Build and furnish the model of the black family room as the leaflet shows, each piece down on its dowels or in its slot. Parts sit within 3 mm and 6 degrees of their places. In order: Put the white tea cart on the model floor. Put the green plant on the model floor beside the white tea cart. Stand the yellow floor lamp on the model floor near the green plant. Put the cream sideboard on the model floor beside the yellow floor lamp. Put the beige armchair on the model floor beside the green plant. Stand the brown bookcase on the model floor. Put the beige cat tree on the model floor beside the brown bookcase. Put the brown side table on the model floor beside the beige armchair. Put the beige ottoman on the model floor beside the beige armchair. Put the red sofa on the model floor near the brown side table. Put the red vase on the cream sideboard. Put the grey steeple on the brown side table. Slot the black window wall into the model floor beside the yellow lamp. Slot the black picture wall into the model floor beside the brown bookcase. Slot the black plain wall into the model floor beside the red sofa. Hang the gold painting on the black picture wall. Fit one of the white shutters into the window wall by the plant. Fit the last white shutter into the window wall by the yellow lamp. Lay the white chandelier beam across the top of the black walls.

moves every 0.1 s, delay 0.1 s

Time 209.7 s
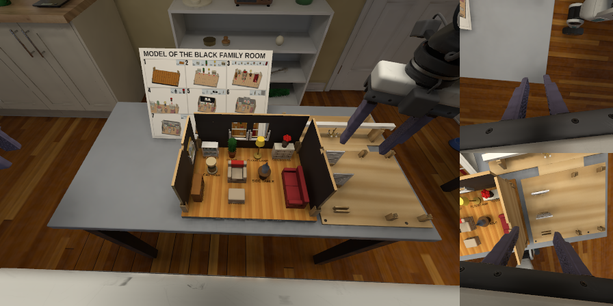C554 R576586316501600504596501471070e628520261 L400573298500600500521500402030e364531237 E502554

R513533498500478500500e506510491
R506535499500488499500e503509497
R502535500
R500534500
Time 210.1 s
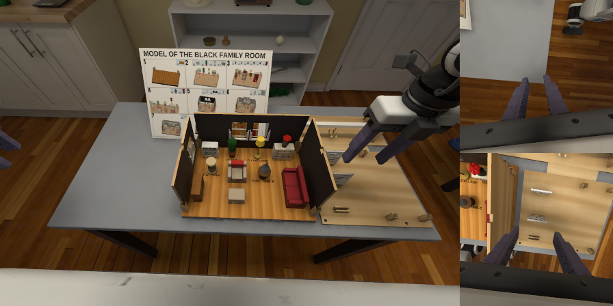C554 R581600315500600504600500497070e631524257 L400572298500600500521500402030e364531237 E502554

R500532500500500500500
R500529500
R500524500
R500514500
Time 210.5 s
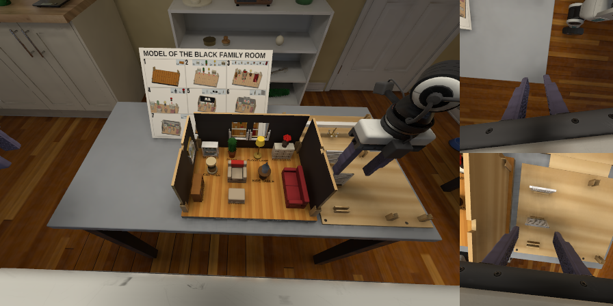C554 R581614315500600503600500497070e630529259 L400572298500600500521500402030e364531237 E502554

hold
hold
R500501500
R500508501
R500516501
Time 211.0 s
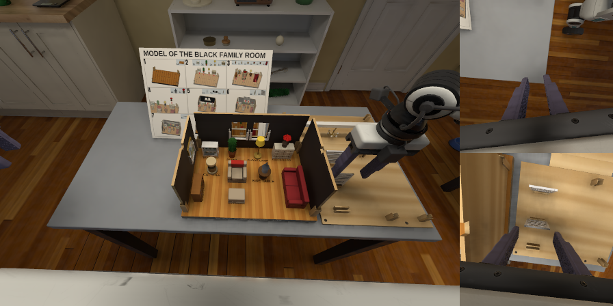C554 R581616315500600503600500497070e630530259 L400572298500600500521500402030e364531238 E502554

R500518500
R500515500
R500509500
hold
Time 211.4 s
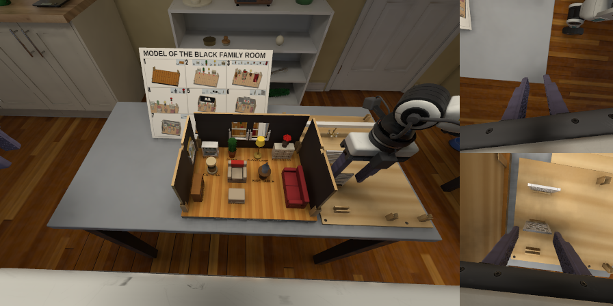C554 R581623316500600503600500497070e629532261 L400572298500600500521500402030e364531237 E502554

hold
R500500500500500500481
hold
hold
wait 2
